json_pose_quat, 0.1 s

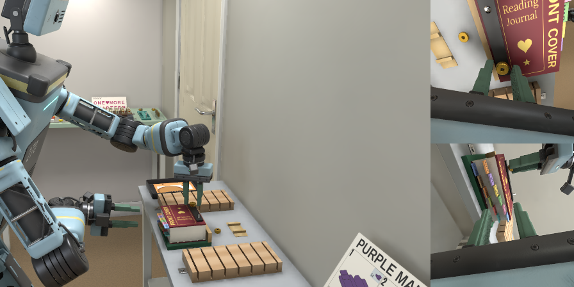R 358 43 73, 98 15 -14, 14 3 99, 36. L 534 111 91, 0 0 -100, -95 31 0, 30. Base. Camera 411 -1245 665, 13 95 -27, 99 -12 4
{"right": {"position": [0.358, 0.043, 0.073], "rotation": [0.428, 0.490, 0.576, 0.495], "gripper": 0.036}, "left": {"position": [0.534, 0.111, 0.091], "rotation": [0.002, -0.588, 0.809, 0.000], "gripper": 0.030}, "base": [0.000, 0.000, 0.000]}

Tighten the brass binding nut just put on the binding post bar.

{"left": {"position": [0.534, 0.110, 0.091], "rotation": [0.002, -0.695, 0.719, 0.000]}}
